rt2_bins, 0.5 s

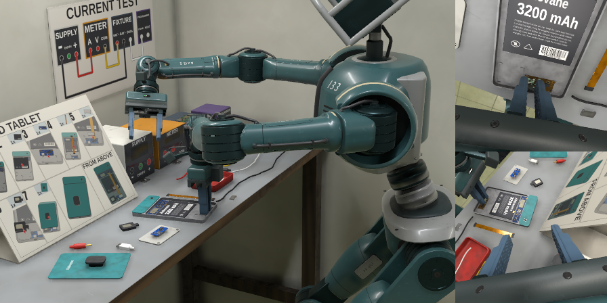R 607 -124 153, -8 72 -69, 96 24 14, 60. L 429 40 17, 0 1 -100, -20 -98 0, 12. Base. Camera 195 1616 704, 10 -94 -32, -99 -10 -3

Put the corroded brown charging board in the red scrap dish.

0 128 128 128 128 128 128 116 128 128 131 128 128 128 255 128 128 128
